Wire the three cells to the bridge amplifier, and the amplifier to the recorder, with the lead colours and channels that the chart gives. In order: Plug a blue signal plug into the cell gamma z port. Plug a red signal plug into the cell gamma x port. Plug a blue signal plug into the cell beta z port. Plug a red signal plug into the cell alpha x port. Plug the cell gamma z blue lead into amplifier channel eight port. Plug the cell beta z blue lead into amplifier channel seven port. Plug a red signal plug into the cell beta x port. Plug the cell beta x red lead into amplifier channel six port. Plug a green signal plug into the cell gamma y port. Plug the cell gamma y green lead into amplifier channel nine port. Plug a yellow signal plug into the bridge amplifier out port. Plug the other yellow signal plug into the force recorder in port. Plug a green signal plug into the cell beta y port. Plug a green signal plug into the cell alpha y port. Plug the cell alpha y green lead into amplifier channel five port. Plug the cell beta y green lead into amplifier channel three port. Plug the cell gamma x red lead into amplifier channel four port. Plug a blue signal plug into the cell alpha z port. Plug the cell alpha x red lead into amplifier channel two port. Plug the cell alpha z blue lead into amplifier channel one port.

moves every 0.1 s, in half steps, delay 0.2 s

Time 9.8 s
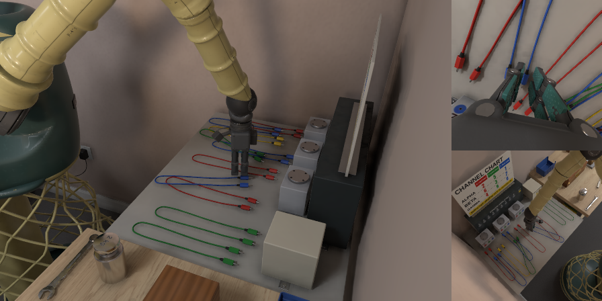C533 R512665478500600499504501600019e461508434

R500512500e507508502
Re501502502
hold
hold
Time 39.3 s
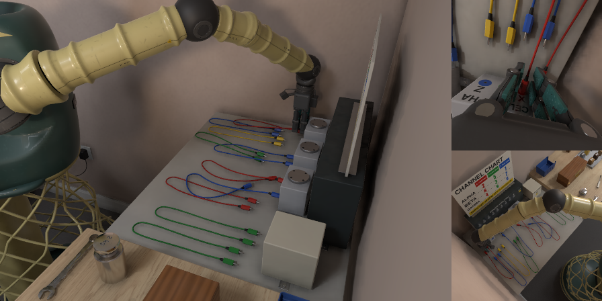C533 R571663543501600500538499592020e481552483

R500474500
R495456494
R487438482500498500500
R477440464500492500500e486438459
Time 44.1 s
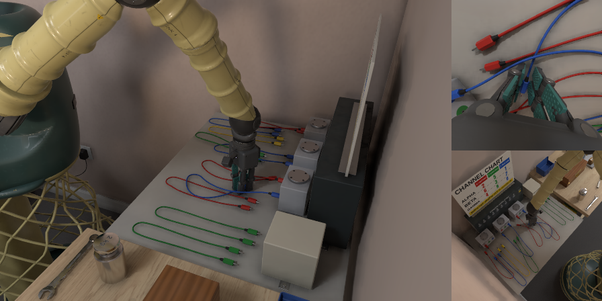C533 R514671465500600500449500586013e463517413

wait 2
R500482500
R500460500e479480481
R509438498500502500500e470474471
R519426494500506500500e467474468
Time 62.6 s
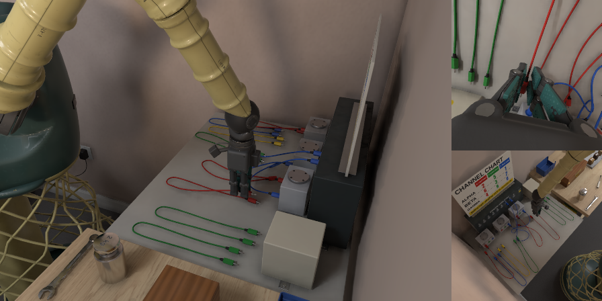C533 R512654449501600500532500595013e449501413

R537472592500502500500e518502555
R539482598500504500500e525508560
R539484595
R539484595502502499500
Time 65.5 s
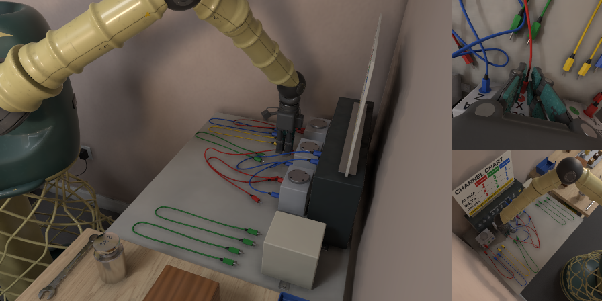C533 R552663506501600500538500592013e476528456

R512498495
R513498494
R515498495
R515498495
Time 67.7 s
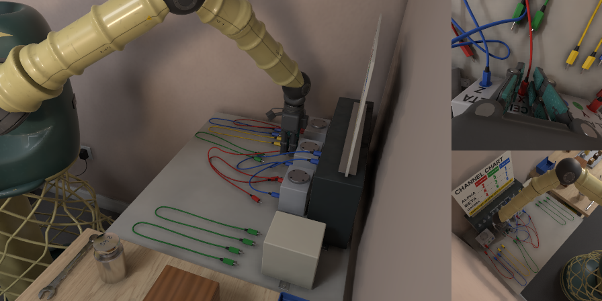C533 R555663505501600500538500592020e477529455

R498434501e480466486
R496412498e472454479
R493402482e464444470
R484406463500502500500e459440459
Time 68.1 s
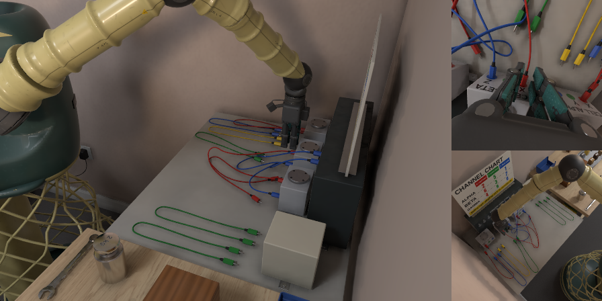C533 R555651505501600500538499592020e472522452

R472430437500510500500e457442450
R464456418498522501500e457446447
R457478407498526501500
R455490402500526500500
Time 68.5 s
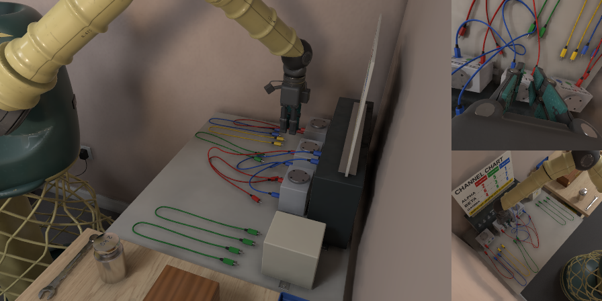C533 R550636495502600500543499590020e465512445

R454494400500524500500
R455494399498522501500e461468442
R455494399500522503500
R455496399500522503500
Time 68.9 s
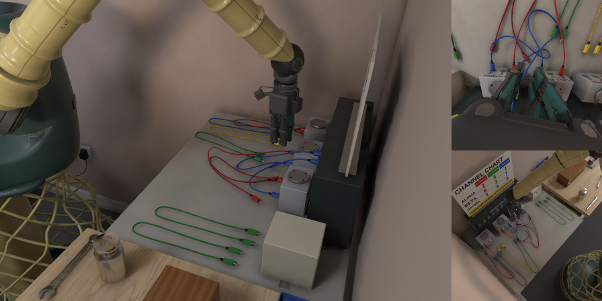C533 R541634474502600500559499581020e456503434

R455496402498524501500
R459500409498526501500
R465524425498520501500
R473552441498510501500e505512475
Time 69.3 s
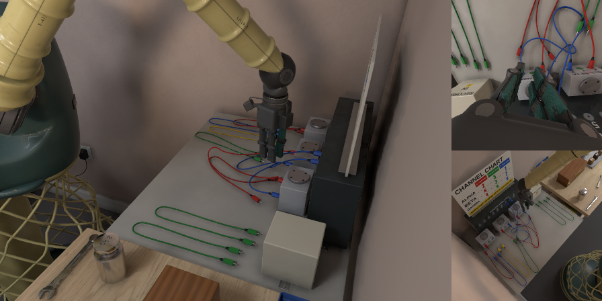C533 R531633452501600500572499569020e447497422

R484560463498504501500e520520486
R494550484e523520499
R499526498e514512507
Re505504506
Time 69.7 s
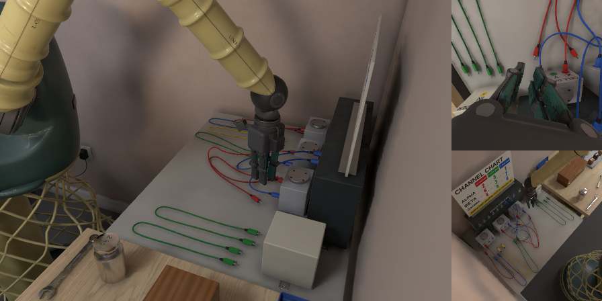C533 R526644441501600500577499564020e447499416

hold
hold
hold
hold
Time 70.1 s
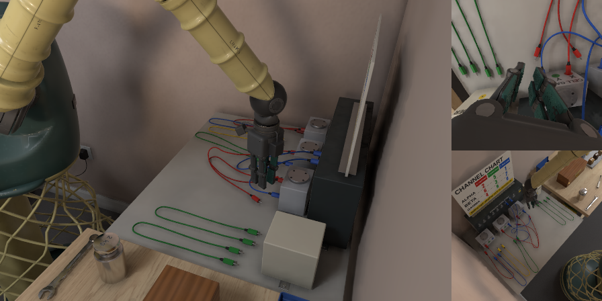C533 R526645441501600500577499564020e448499417

R490504516
R479512534500500500496
R465520554
R453524572500498500496e505492551
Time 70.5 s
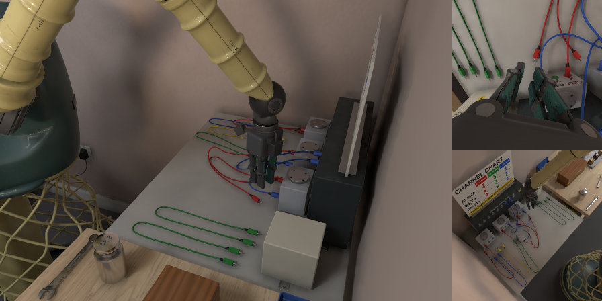C533 R524646445501600500577499564017e449499419

R446528581e505492561
R446534581e509496569
R457554566e523512564
R471572546500498500500e538530554
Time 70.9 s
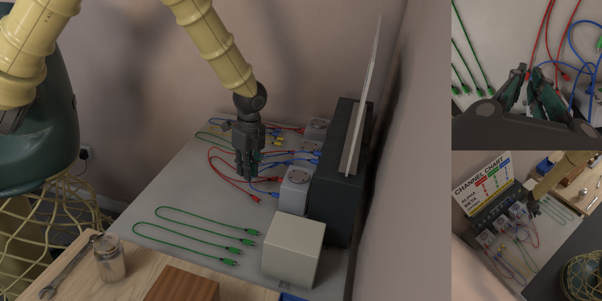C533 R515652459501600500576499564013e450497429

R485572523e541538536
R495560507
R500540500
R500522497500500500507
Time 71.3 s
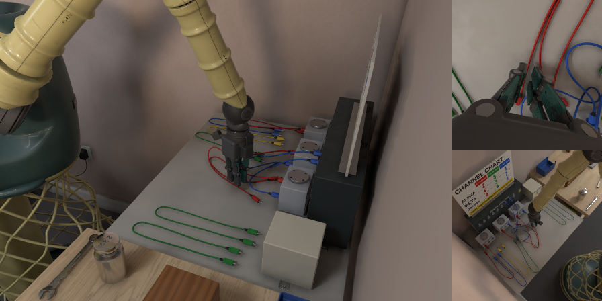C533 R510667467501600499576500565013e458504442

R503508497
R506504495
R512500487
R520500480502502499500
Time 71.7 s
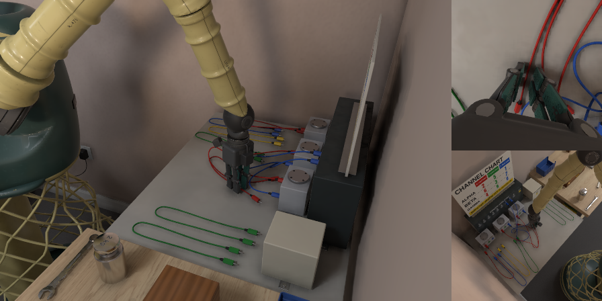C533 R510670467501600499576500565020e460506443

R526500475
R528500474
R526498475
R522498476
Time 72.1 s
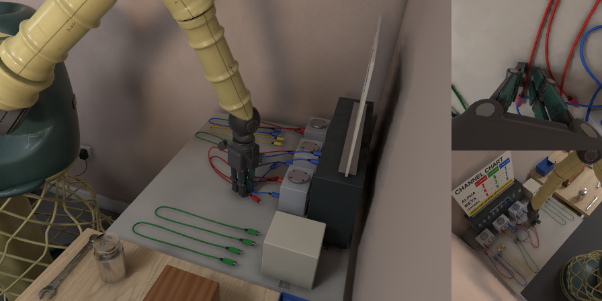C533 R516671462501600500577499564020e462508438

R519500479
R516500481
R511500488
hold
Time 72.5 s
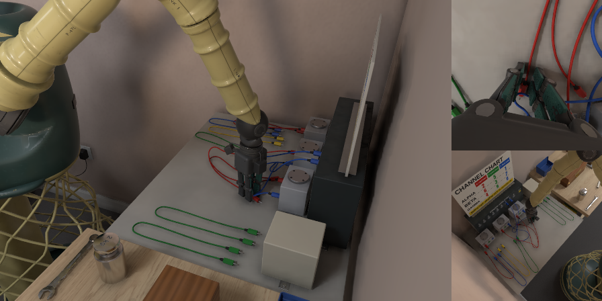C533 R520671457501600500576499564020e463510434

hold
hold
hold
R500500500
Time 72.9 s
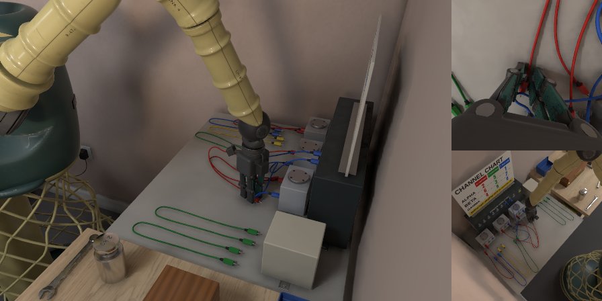C533 R520671456501600500577499564020e463510433

hold
R500500500498500501490
R500500500498500501490
R500500500500500500490
R500498500500500500493
R500498500500500500493
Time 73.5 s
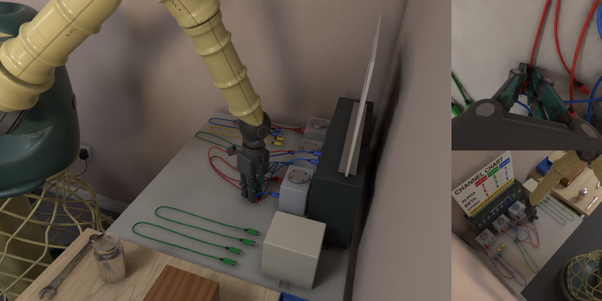C533 R520671456501600500577500564013e463510433

R498500501500500500493
R498500501
hold
hold
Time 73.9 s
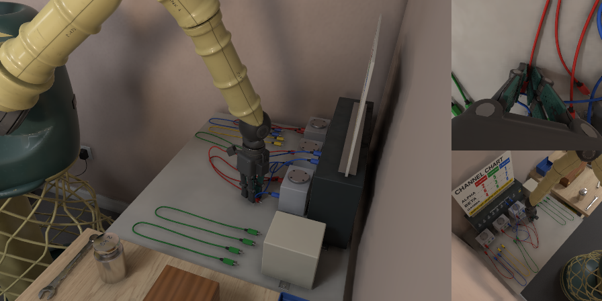C533 R520671456501600500577500564013e463510433

R489498512
R478498524e496492514
R472498532
R470498533
R469498534
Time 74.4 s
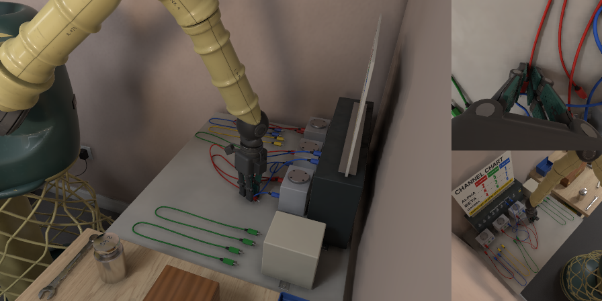C533 R517671459501600500577500564013e462509436

R469494534
R475482529
R483464520
R491436511
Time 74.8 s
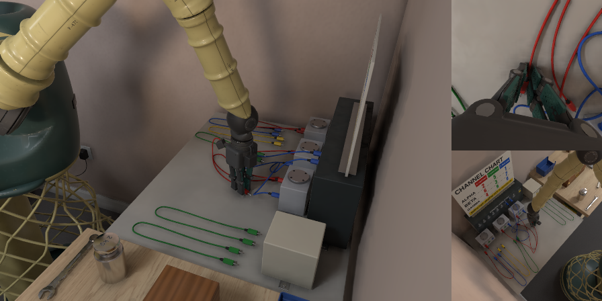C533 R511670467501600499577500564013e460505443

R500412503e447450469
R513402502e446454459
R525406505500496500500e455464462
R543424510500486500500e477482467
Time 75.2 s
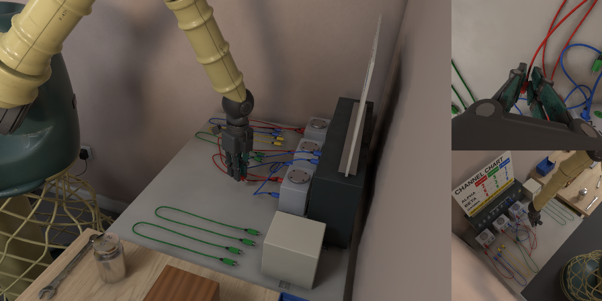C533 R510658469501600500577499564013e452498441

R559440513498476501500e498502467
R575454514498470501500
R587462518500468500500
R592466521502466499500
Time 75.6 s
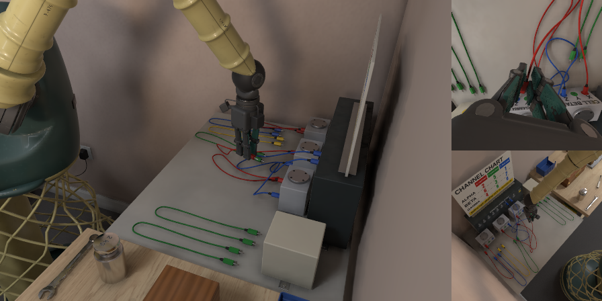C533 R518640470501600499570500571013e447494433

R592466518502466499500
R583474513502468499500e538540483
R575486507500472497500e538542486
R574504497500484497500e540546495
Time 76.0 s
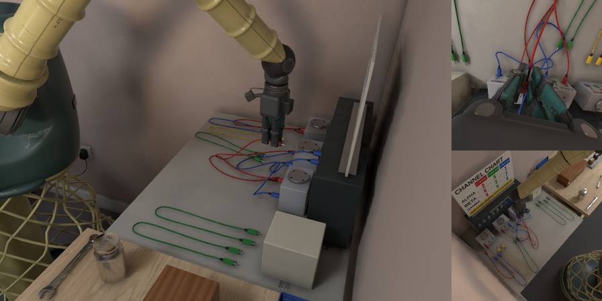C533 R539632474501600500548500588013e456503428

R576516490e542548503
R562520489e535542504
R538518489
R515510493
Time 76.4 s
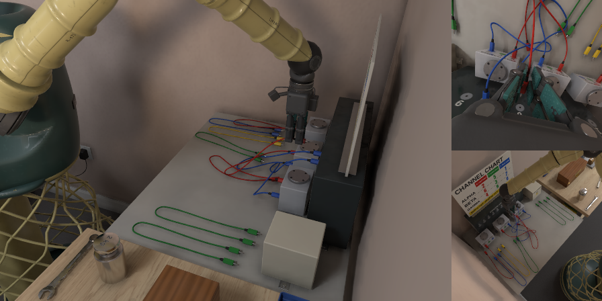C533 R553632473501600500538499592013e462511427

hold
R498498501
hold
R501500502
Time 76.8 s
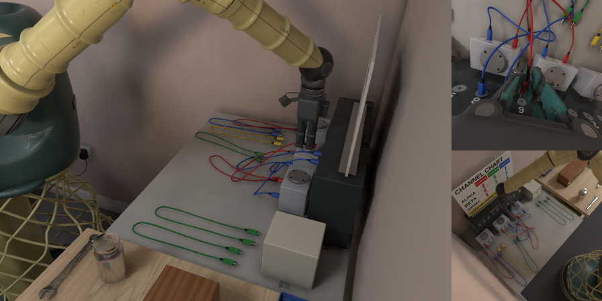C533 R559635471502600500539499592013e465515427

R504500502
R507498502
R510498502
R510500502
